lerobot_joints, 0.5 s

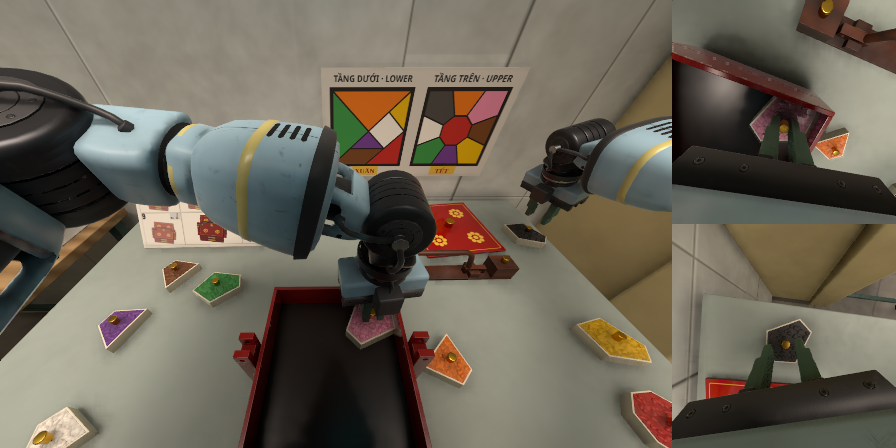R joints 129 43 -107 48 -95 80 -105, 669 -523 83, 11 -28 -95, -93 -36 0, 30. L joints 140 3 -102 101 -74 76 102, 401 -60 94, -1 0 -100, 14 -99 0, 13. Torso joints 341. Base. Head 0 41. Camera 220 0 449, 75 0 -66, 0 -100 0
{"right_j1.pos": 129.5, "right_j2.pos": 42.5, "right_j3.pos": -107.0, "right_j4.pos": 47.7, "right_j5.pos": -94.7, "right_j6.pos": 80.5, "right_j7.pos": -105.4, "right_grip.pos": 27, "left_j1.pos": 139.6, "left_j2.pos": 3.1, "left_j3.pos": -102.4, "left_j4.pos": 101.3, "left_j5.pos": -73.8, "left_j6.pos": 75.9, "left_j7.pos": 102.0, "left_grip.pos": 12, "t1.pos": 341.0, "forward.pos": 0.0, "left.pos": 0.0, "turn_left.pos": 0.0, "pan.pos": 0.1, "tilt.pos": 41.5}

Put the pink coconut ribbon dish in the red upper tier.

{"right_j1.pos": 129.5, "right_j2.pos": 42.6, "right_j3.pos": -107.0, "right_j4.pos": 47.8, "right_j5.pos": -94.7, "right_j6.pos": 80.5, "right_j7.pos": -105.4, "right_grip.pos": 27, "left_j1.pos": 139.6, "left_j2.pos": 3.1, "left_j3.pos": -102.4, "left_j4.pos": 101.3, "left_j5.pos": -73.7, "left_j6.pos": 75.9, "left_j7.pos": 102.0, "left_grip.pos": 21, "t1.pos": 341.0, "forward.pos": -0.2, "left.pos": 0.0, "turn_left.pos": 0.0, "pan.pos": 0.1, "tilt.pos": 41.5}
